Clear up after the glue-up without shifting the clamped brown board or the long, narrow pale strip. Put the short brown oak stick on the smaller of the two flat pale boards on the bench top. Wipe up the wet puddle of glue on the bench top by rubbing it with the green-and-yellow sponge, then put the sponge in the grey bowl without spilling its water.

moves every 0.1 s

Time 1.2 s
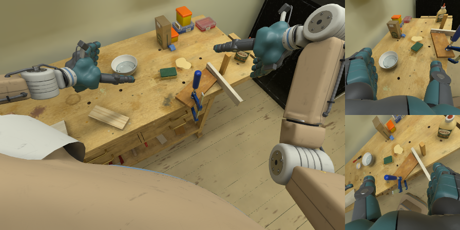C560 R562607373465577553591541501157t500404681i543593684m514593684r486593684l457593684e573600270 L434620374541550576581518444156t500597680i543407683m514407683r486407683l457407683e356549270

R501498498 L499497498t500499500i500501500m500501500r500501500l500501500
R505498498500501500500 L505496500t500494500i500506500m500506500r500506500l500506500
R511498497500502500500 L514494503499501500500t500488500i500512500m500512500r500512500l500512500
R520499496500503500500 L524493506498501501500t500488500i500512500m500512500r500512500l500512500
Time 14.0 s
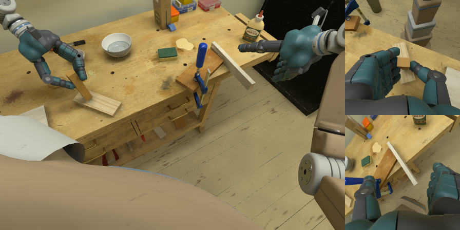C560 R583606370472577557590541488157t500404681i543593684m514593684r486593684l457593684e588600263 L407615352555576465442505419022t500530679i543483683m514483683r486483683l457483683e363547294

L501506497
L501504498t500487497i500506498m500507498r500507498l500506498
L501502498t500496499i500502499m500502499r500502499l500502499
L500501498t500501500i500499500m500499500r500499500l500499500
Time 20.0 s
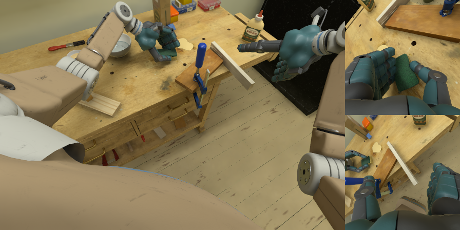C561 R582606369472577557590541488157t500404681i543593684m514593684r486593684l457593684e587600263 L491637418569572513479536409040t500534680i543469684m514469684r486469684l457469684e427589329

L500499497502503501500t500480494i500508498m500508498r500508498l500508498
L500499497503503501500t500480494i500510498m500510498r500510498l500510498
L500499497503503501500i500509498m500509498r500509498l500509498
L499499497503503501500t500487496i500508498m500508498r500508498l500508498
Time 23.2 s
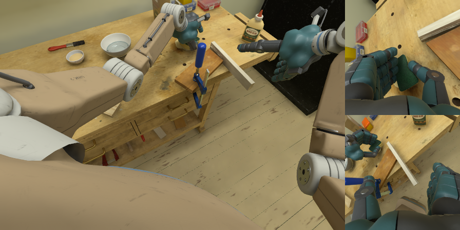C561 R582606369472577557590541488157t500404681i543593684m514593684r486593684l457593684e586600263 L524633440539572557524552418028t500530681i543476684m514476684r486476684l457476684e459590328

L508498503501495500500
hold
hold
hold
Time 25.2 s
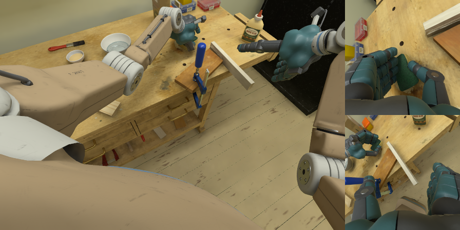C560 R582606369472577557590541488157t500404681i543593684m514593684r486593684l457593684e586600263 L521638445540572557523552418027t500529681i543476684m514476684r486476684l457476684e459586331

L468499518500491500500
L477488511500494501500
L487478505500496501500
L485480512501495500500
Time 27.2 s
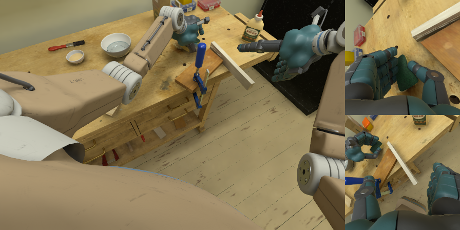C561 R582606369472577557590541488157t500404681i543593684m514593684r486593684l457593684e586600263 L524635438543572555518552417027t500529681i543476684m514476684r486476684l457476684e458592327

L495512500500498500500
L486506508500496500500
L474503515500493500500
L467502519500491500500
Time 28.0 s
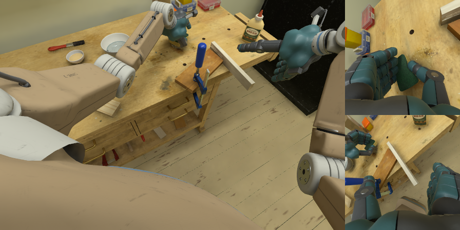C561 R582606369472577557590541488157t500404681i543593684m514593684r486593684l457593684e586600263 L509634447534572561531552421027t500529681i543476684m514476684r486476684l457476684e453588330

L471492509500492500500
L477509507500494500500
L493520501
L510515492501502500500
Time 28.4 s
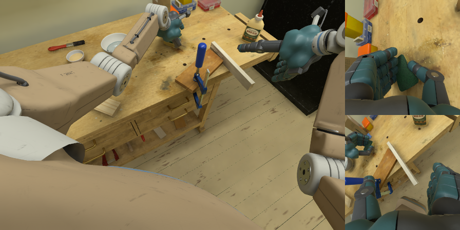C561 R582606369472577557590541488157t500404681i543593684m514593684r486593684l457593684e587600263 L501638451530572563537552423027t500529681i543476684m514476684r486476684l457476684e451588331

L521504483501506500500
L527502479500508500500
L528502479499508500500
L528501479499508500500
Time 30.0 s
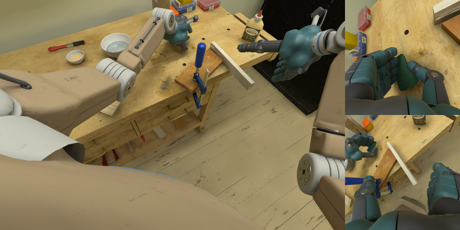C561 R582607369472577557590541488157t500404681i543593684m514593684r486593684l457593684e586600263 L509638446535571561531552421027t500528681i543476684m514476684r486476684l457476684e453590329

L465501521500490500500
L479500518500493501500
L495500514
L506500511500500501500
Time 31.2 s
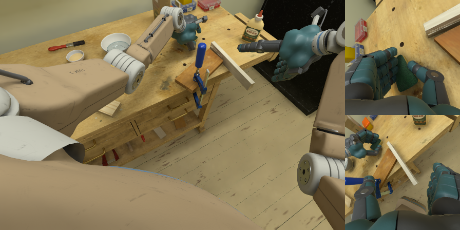C561 R582606369472577557590541488157t500404681i543593684m514593684r486593684l457593684e586600263 L522638446540572557522553418027t500528681i543476684m514476684r486476684l457476684e461585332

hold
L502501495
hold
hold
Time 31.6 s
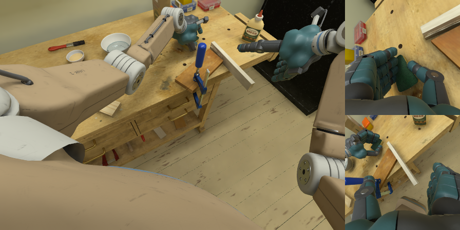C561 R582606369472577557590541488157t500404681i543593684m514593684r486593684l457593684e587600263 L524638444541571556521553418026t500528681i543476684m514476684r486476684l457476684e461586331

L497501487499501500500
L491501479499502500500
L484501473499502500500
L478501473499502499500
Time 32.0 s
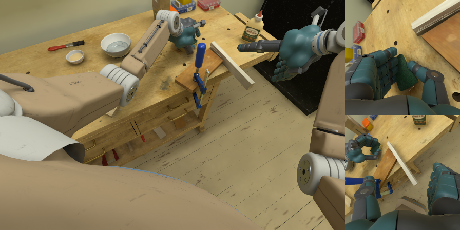C561 R582606369472577557590541488157t500404681i543593684m514593684r486593684l457593684e586600263 L519638436542572555519553417027t500528681i543476684m514476684r486476684l457476684e455593326

L471502481
L466502493
L464502506499499501500
L466501516499496501500
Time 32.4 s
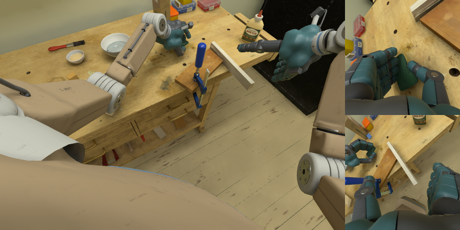C560 R582606369472577557590541488157t500404681i543593684m514593684r486593684l457593684e586600263 L508638435543571555519553417027t500528681i543476684m514476684r486476684l457476684e445598323

L470501523499494500500
L476501525500494500500
L484501516500496501500
hold
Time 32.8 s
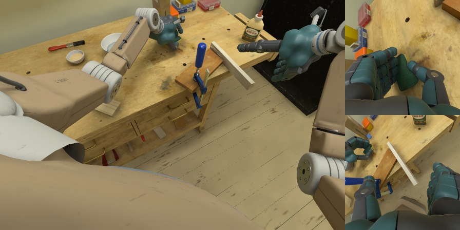C561 R582606369472577557590541488157t500404681i543593684m514593684r486593684l457593684e586600263 L498638445539572558525552418027t500528681i543476684m514476684r486476684l457476684e443592328

L497501499
hold
hold
L498495498500499501500
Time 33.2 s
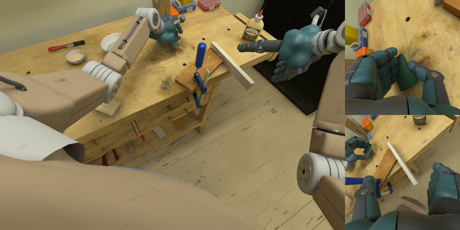C561 R582606369472577557590541488157t500404681i543593684m514593684r486593684l457593684e586600263 L498638445539572558525552419027t500528681i543476684m514476684r486476684l457476684e443592328

L498485498499498501500
L494473498498496501500
L488463496497495501500
L477462492496494502500
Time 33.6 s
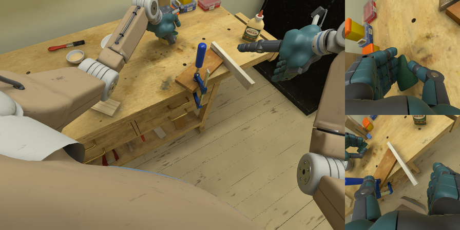C561 R582606369472577557590541488157t500404681i543593684m514593684r486593684l457593684e586600263 L494627443534574558529550418027t500529681i543476684m514476684r486476684l457476684e441591329

L465467490496494502500
L457472489496494502500
L454475489496494502500
L452478489496494502500
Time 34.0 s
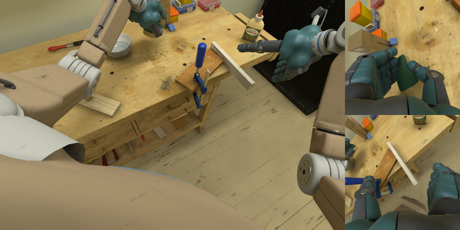C561 R582606369472577557590541488157t500404681i543593684m514593684r486593684l457593684e587600263 L475616439526579556536546419027t500529681i543476684m514476684r486476684l457476684e428589329

L452482488496494501500
L451485488496494501500
L450488488496494502500
L449492487496494502500
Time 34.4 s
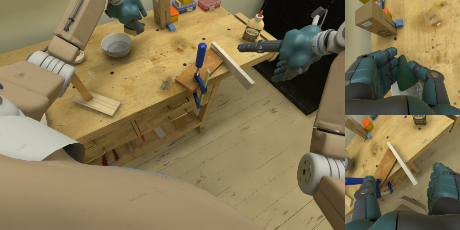C561 R582606369472577557590541488157t500404681i543593684m514593684r486593684l457593684e587600263 L454610434519582554542543420027t500529681i543476684m514476684r486476684l457476684e412584327

L450496487496494502500
L451500488497494502500
L453503489497494502500
L464508491497494502500
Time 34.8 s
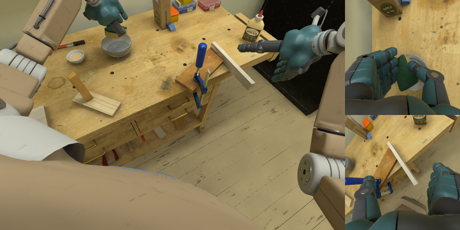C561 R583606369472577557590541488157t500404681i543593684m514593684r486593684l457593684e588600263 L433612430512585551548540422027t500529681i543476684m514476684r486476684l457476684e397578322

L479511494497495502500
L492509496498497501500
L499503498
L500499498500499501500
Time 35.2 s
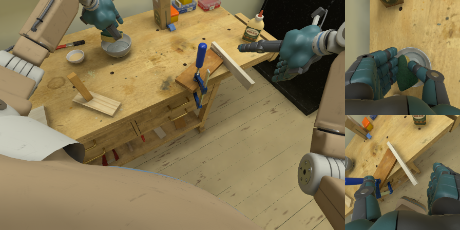C561 R583607369472577557590541488157t500404681i543593684m514593684r486593684l457593684e588600263 L429616429510586549551538423027t500529681i543476684m514476684r486476684l457476684e395578320

L500497498
hold
L500499498
L501505498
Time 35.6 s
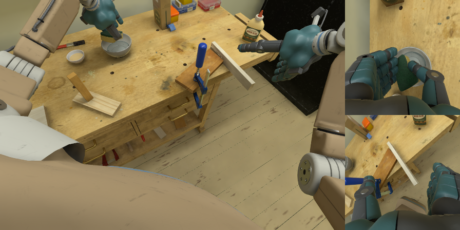C561 R583606369472577557590541488157t500404681i543593684m514593684r486593684l457593684e587600263 L429616429509587549551539423027t500529681i543476684m514476684r486476684l457476684e396579321

L501511498
L501514498
L501515498
L502512498
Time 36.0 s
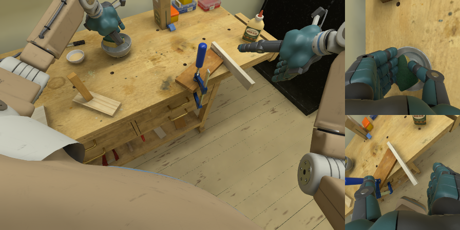C561 R583606369472577557590541488157t500404681i543593684m514593684r486593684l457593684e587600263 L430623429509587549551539423027t500529681i543476684m514476684r486476684l457476684e397582319

L501509498
L500508498
L500507498t500498499r500501500l500501500
L500503498t500502499i500497500m500497500r500497500l500497500
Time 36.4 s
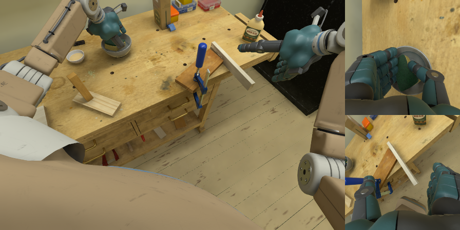C561 R583606369472577557590541488157t500404681i543593684m514593684r486593684l457593684e587600263 L430628429509587549551539423027t500529681i543476684m514476684r486476684l457476684e398584318

Lt500509499i500489500m500489500r500489500l500489500
Lt500513500i500486500m500486500r500486500l500486500
Lt500512499i500488499m500488499r500487499l500487499
Lt500510499r500490499l500491499
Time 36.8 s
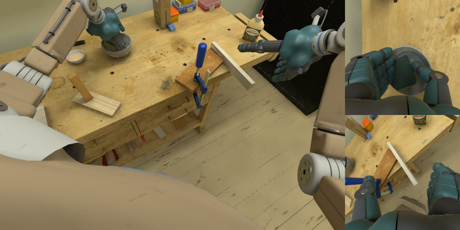C561 R583606369472577557590541488157t500404681i543593684m514593684r486593684l457593684e587600263 L430628429509587549551539423053t500540681i543462684m514462684r486462684l457462684e398584318

Lt500505499r500496499
Lr500499500l500499500
Li500501500m500501500r500501500
Lt500501500l500501500
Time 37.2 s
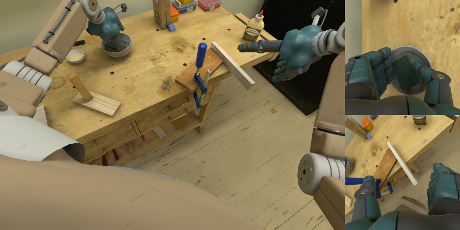C561 R583606369472577557590541488157t500404681i543593684m514593684r486593684l457593684e587600263 L430628429509587549551539423057t500543680i543460683m514460683r486460683l457460683e398584318

hold
hold
hold
hold
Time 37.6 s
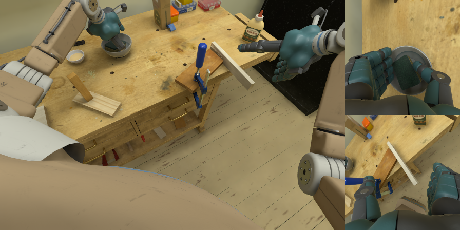C561 R583606369472577557590541488157t500404681i543593684m514593684r486593684l457593684e587600263 L430628429509587549551539423057t500543680i543460683m514460683r486460683l457460683e398584318

L502497498
Lt500501501
L502497498
Lt500500501
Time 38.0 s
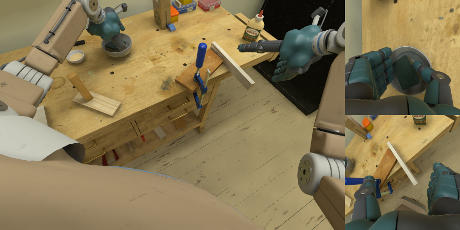C561 R583606369472577557590541488157t500404681i543593684m514593684r486593684l457593684e587600263 L430627429509587549551539423057t500543681i543460683m514460683r486460683l457460683e398584318

hold
hold
L500490498
L500482498
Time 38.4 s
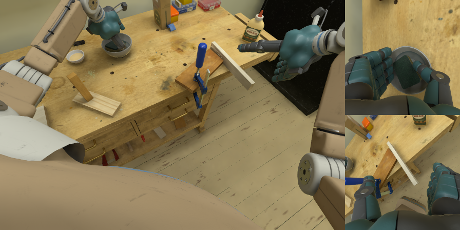C561 R583606369472577557590541488157t500404681i543593684m514593684r486593684l457593684e587600263 L430625429509586549551539423057t500543681i543460683m514460683r486460683l457460683e398584318

L500476498
L500475497t500502499i500497500m500497500r500497500l500497500
L499469496t500508499i500491500m500491500r500491500l500491500
L499464493t500509499i500490500m500490500r500490500l500490500
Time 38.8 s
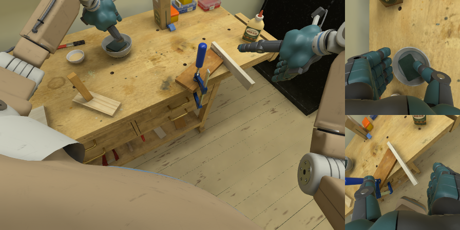C561 R583606369472577557590541488157t500404681i543593684m514593684r486593684l457593684e587600263 L430614428509586550551539423065t500546680i543456683m514456683r486456683l457456683e395579320

L499461492t500508500
L499461492
L499468493
L500478495
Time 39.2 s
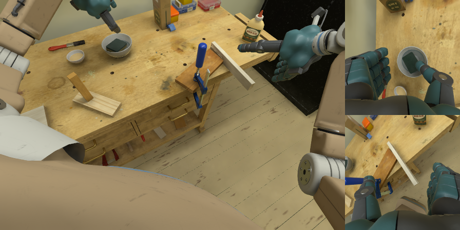C561 R583606369472577557590541488157t500404681i543593684m514593684r486593684l457593684e588600263 L430601425509586550551539423075t500552680i543451683m514451683r486451683l457451683e391571322

L500488497
hold
hold
hold
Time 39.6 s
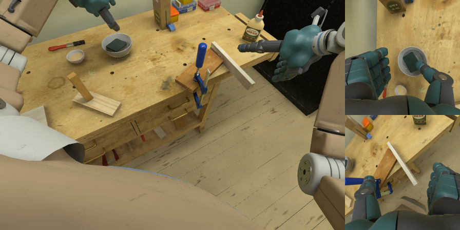C561 R583606369472577557590541488157t500404681i543593684m514593684r486593684l457593684e588600263 L430598425509587549551539423076t500552681i543451683m514451683r486451683l457451683e390569322

hold
hold
hold
hold
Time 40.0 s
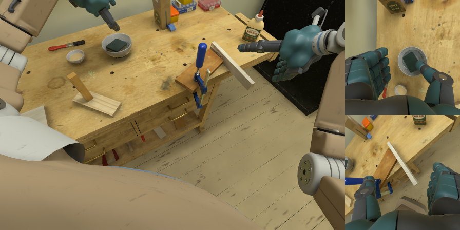C561 R583606369472577557590541488157t500404681i543593684m514593684r486593684l457593684e588600263 L430598425509587549551539423076t500552681i543451683m514451683r486451683l457451683e390569322

hold
hold
hold
hold
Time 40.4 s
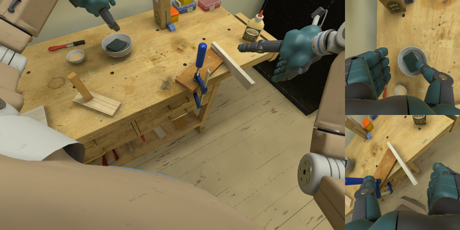C561 R583606369472577557590541488157t500404681i543593684m514593684r486593684l457593684e588600263 L430598425509587549551539423076t500552681i543451683m514451683r486451683l457451683e390569322

hold
hold
hold
hold
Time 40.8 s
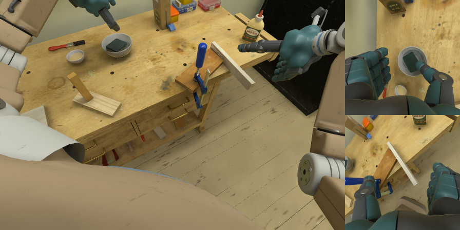C561 R583606369472577557590541488157t500404681i543593684m514593684r486593684l457593684e588600263 L430598425509587549551539423076t500552681i543451683m514451683r486451683l457451683e390569322

done
